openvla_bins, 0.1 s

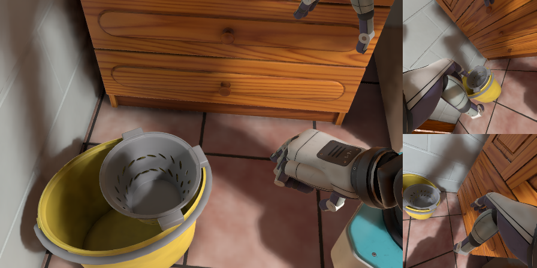R 198 -164 660, -5 67 74, -69 -56 46, 93, tips 15 -10 122, 21 103 119, 4 105 123, -13 105 119, -28 101 98. L 139 63 601, -15 49 86, 69 67 -26, 49, tips 15 -1 122, 15 -94 121, 6 -36 87, -9 -32 79, -18 -33 70. Camera 1017, -1 -60 -80

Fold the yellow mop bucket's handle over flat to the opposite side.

130 128 129 122 132 136 255 128 128 128 128 128 128 128 128 128 128 128 128 128 128 128 122 126 131 135 124 139 101 128 125 128 128 128 128 128 128 128 128 128 128 128 128 128
